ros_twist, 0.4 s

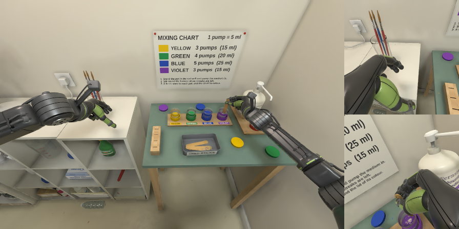R 696 -299 121, 66 59 -47, 70 -71 10, 0, tips 14 40 124, 23 53 124, 6 51 125, -10 43 56, -22 42 51. L 500 246 194, 23 -40 -89, -86 -51 0, 80, tips 15 1 124, 24 -94 125, 6 -94 125, -10 -40 66, -21 -39 60. Base. Head 0 43. Camera 107 1 577, 73 0 -68, 0 -100 0

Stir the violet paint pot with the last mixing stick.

right_twist: {linear: {x: -0.002, y: 0.010, z: 0.000}, angular: {x: 0.00, y: 0.00, z: 0.00}}
right_gripper: {position: 0.000}
right_thumb: {thumb_x: 0.000, thumb_y: 0.000, thumb_z: 0.000}
right_index: {index_x: 0.000, index_y: 0.000, index_z: 0.000}
right_middle: {middle_x: 0.000, middle_y: 0.000, middle_z: 0.000}
right_ring: {ring_x: 0.000, ring_y: 0.000, ring_z: 0.000}
right_little: {little_x: 0.000, little_y: 0.000, little_z: 0.000}
left_twist: {linear: {x: -0.002, y: 0.000, z: 0.001}, angular: {x: 0.00, y: 0.00, z: 0.00}}
left_gripper: {position: 0.080}
left_thumb: {thumb_x: 0.000, thumb_y: 0.000, thumb_z: 0.000}
left_index: {index_x: 0.000, index_y: 0.000, index_z: 0.000}
left_middle: {middle_x: 0.000, middle_y: 0.000, middle_z: 0.000}
left_ring: {ring_x: 0.000, ring_y: 0.000, ring_z: 0.000}
left_little: {little_x: 0.000, little_y: 0.000, little_z: 0.000}
cmd_vel: {linear: {x: 0.000, y: 0.000}, angular: {z: 0.000}}
head: {pan: 0.00, tilt: 0.00}
